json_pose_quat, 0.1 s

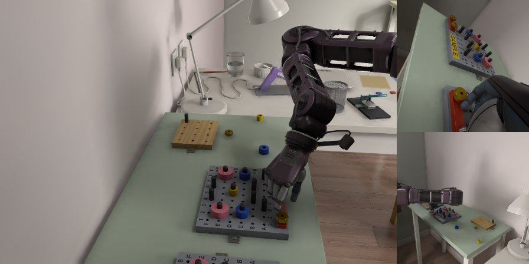R 359 28 40, 0 0 -100, 54 84 0, 26, tips 12 13 104, 12 67 105, 5 36 62, -9 33 55, -18 33 50. Base. Camera 403 672 538, 18 -87 -47, -98 -19 -3
{"arm": {"position": [0.359, 0.028, 0.040], "rotation": [0.002, 0.281, 0.960, 0.002], "gripper": 0.026, "thumb": [0.012, 0.013, 0.104], "index": [0.012, 0.067, 0.105], "middle": [0.005, 0.036, 0.062], "ring": [-0.009, 0.033, 0.055], "little": [-0.018, 0.033, 0.050]}, "base": [0.000, 0.000, 0.000]}

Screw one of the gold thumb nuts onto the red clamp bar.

{"arm": {"position": [0.344, 0.035, 0.039], "rotation": [0.001, 0.280, 0.960, 0.001], "gripper": 0.024, "index": [0.013, 0.064, 0.105], "middle": [0.005, 0.037, 0.062], "little": [-0.017, 0.032, 0.050]}}
